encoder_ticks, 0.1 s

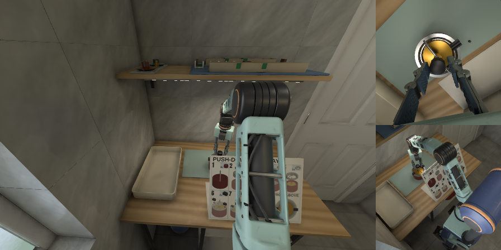R joints 9 33 -4 89 2 58 17, 557 -114 152, 0 0 -100, -52 -86 0, 41. Torso joints 329. Base. Camera 10 128 688, 85 -7 -52, -8 -100 0
2154,2422,2002,3061,2076,2711,2242,41,329,0,0,2048

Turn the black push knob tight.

2203,2421,2072,3061,2031,2710,1962,41,329,0,0,2048
